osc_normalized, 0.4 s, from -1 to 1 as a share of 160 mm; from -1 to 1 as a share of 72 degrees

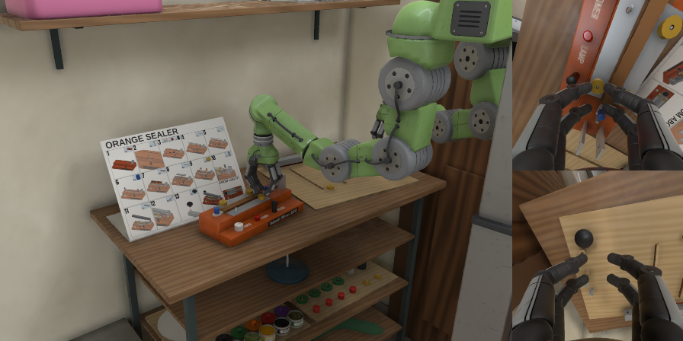R 421 -359 135, 0 0 -100, 43 90 0, 28, tips 18 -22 146, 18 22 146, -18 22 147, -18 -22 147. L 549 161 93, 0 0 -100, 94 33 0, 15, tips 18 15 147, 18 -16 146, -18 -16 146, -18 15 147. Base. Camera -373 1157 716, 64 -67 -38, -73 -69 -1

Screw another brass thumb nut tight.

[0.000, 0.000, 0.000, 0.000, 0.000, 0.000, 0.56, 0.000, 0.000, 0.000, 0.000, 0.000, 0.000, 0.000, 0.000, 0.000, 0.000, 0.000, 0.000, 0.050, 0.051, 0.000, 0.001, 0.002, 0.665, 0.76, 0.000, 0.000, 0.000, 0.000, 0.000, 0.000, 0.000, 0.000, 0.000, 0.000, 0.000, 0.000, 0.000, 0.000, 0.000]
